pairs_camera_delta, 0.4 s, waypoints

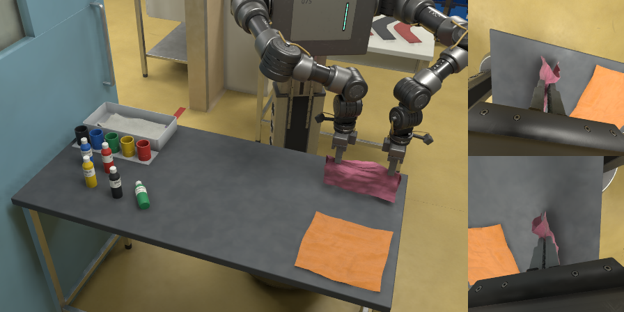R 349 9 1664, -1 80 61, 34 -57 75, 2. L 513 47 1620, -1 80 61, -33 57 -75, 8. Base. Camera 1142, 1 -80 -61

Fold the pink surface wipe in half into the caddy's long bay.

R: position x=+8 y=+0 z=+26 rotation rx=+0.0 ry=-0.1 rz=+0.1 grip=-2 | L: position x=+8 y=-1 z=+26 rotation rx=+0.0 ry=+0.1 rz=-0.1 grip=-2 | base forward=+0 left=+0 turn_left=+0.0
